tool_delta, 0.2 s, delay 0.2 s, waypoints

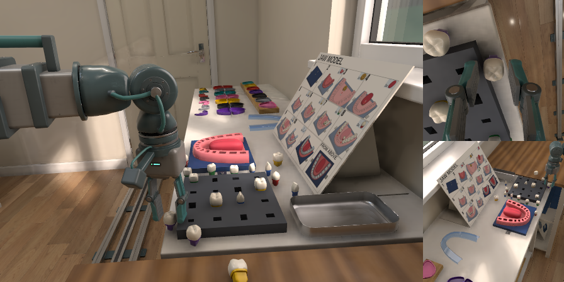R -97 298 426, 0 100 0, -98 0 21, 33. Base. Camera 338, -2 36 93, 100 6 0

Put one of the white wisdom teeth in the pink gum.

R500500500500500498467
